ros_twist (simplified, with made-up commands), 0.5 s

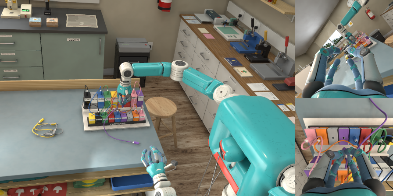R 461 -595 131, 0 0 -100, 71 -70 0, 5, tips 0 -6 122, 10 0 122, 0 12 123, -7 0 122. L 419 -151 184, 8 -96 25, -100 -8 0, 31, tips 0 22 124, 22 0 123, 0 -22 123, -22 0 123. Base. Camera 774 746 1123, -26 -78 -56, -96 24 12

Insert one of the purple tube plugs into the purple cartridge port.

right_twist: {linear: {x: -0.004, y: 0.026, z: -0.010}, angular: {x: -0.05, y: -0.08, z: 0.00}}
right_gripper: {position: 0.000}
right_thumb: {thumb_x: 0.000, thumb_y: 0.000, thumb_z: -0.006}
right_index: {index_x: 0.000, index_y: 0.000, index_z: 0.000}
right_middle: {middle_x: -0.001, middle_y: 0.000, middle_z: 0.003}
right_ring: {ring_x: 0.000, ring_y: -0.003, ring_z: -0.004}
left_twist: {linear: {x: 0.000, y: 0.000, z: 0.000}, angular: {x: 0.00, y: 0.00, z: 0.00}}
left_gripper: {position: 0.031}
left_thumb: {thumb_x: 0.000, thumb_y: 0.000, thumb_z: 0.000}
left_index: {index_x: 0.000, index_y: 0.000, index_z: 0.000}
left_middle: {middle_x: 0.000, middle_y: 0.000, middle_z: 0.000}
left_ring: {ring_x: 0.000, ring_y: 0.000, ring_z: 0.000}
cmd_vel: {linear: {x: 0.000, y: 0.000}, angular: {z: 0.000}}
